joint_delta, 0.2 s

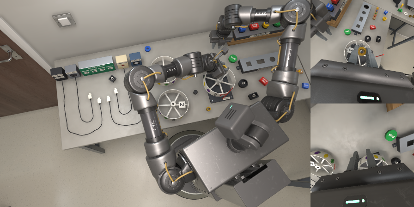R joints 120 41 -129 105 -67 17 -1, 516 -346 153, 0 0 -100, -49 -87 0, 24. L joints 111 -7 -98 102 -31 6 -70, 361 -246 265, -12 -70 -71, -99 17 0, 23. Torso joints 755. Base. Camera 120 289 1269, 24 -14 -96, -51 -86 0

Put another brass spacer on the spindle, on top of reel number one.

R500501500500500500499500 L497480499480500500499478 B500500500
